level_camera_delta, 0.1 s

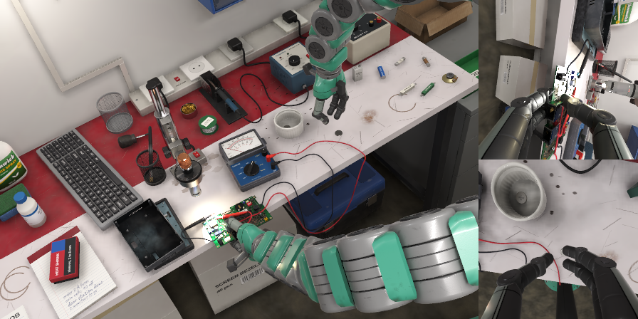R 72 1001 991, -2 100 0, 73 1 68, 13, tips 0 -16 145, 12 14 147, -12 14 147. L -190 1063 702, -54 54 64, -35 -84 41, 0, tips 0 10 144, 12 -4 147, -12 -4 147. Camera 1069, -12 75 65, 99 16 0

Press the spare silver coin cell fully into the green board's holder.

R513517496499500498499t500500500i500500500m500500500 L499501501500500500500t500478488i500520489m500520489
